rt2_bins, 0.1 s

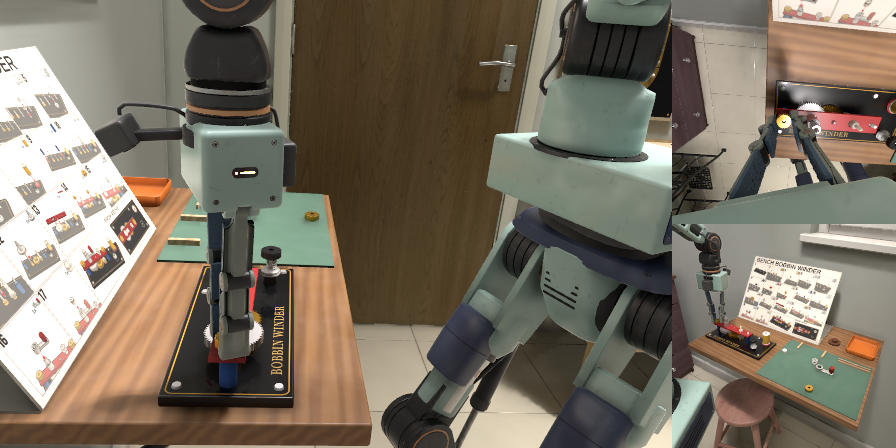R 554 78 874, -1 0 -100, -7 -100 0, 23. Base. Camera 689 492 1137, -46 -81 -35, -88 47 7

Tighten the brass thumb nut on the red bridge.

0 128 128 128 128 128 169 184 128 128 128
